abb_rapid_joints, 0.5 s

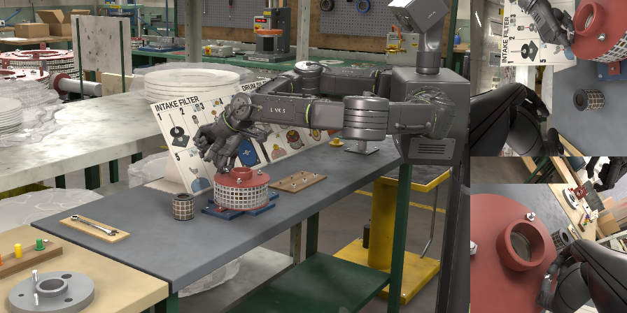R joints 95 14 -105 75 89 -41 -4, 605 52 84, 16 -9 -98, 43 90 -2, 1, tips 15 30 90, 15 51 91, 6 36 58, -8 34 52, -17 33 47. L joints 106 57 -106 93 88 -38 -37, 638 258 183, 52 25 -82, -42 91 0, 11, tips 15 -23 90, 15 -56 92, 6 -37 62, -8 -34 56, -18 -33 50. Torso joints 643. Base. Camera 388 1690 614, 11 -95 -28, -99 -12 1
T_ROB_R: MoveAbsJ [94.7,13.9,-105.1,75.2,89.3,-41.0,-4.0], vmax, fine, tool0;
T_ROB_R: g_MoveTo 1.4;
T_ROB_R: Set_thumb [15.4,29.7,89.8];
T_ROB_R: Set_index [15.0,51.1,90.7];
T_ROB_R: Set_middle [5.6,36.2,58.3];
T_ROB_R: Set_ring [-8.2,33.9,52.2];
T_ROB_R: Set_little [-17.4,32.8,47.0];
T_ROB_L: MoveAbsJ [105.6,56.7,-105.7,93.4,88.5,-38.2,-36.8], vmax, fine, tool0;
T_ROB_L: g_MoveTo 10.6;
T_ROB_L: Set_thumb [14.6,-23.3,90.2];
T_ROB_L: Set_index [14.8,-56.1,91.5];
T_ROB_L: Set_middle [5.5,-36.9,61.9];
T_ROB_L: Set_ring [-8.4,-33.7,55.5];
T_ROB_L: Set_little [-18.1,-32.9,49.8];
Set_torso [643.2];
Set_base [0.0,0.0,0.0];

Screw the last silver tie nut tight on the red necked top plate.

T_ROB_R: MoveAbsJ [101.3,4.9,-113.9,78.9,65.4,-57.9,63.4], vmax, fine, tool0;
T_ROB_R: g_MoveTo 0.0;
T_ROB_R: Set_thumb [16.1,39.0,85.2];
T_ROB_R: Set_index [16.9,42.9,86.4];
T_ROB_R: Set_middle [5.6,36.7,53.3];
T_ROB_R: Set_ring [-8.1,34.2,48.3];
T_ROB_R: Set_little [-17.8,33.8,43.7];
T_ROB_L: MoveAbsJ [105.5,56.6,-105.7,93.2,88.6,-38.2,-36.9], vmax, fine, tool0;
T_ROB_L: g_MoveTo 10.8;
T_ROB_L: Set_thumb [14.6,-23.4,90.2];
T_ROB_L: Set_index [14.0,-56.7,91.5];
T_ROB_L: Set_middle [5.5,-36.9,62.0];
T_ROB_L: Set_ring [-8.5,-33.7,55.0];
T_ROB_L: Set_little [-17.9,-32.9,49.8];
Set_base [0.0,0.1,0.0];
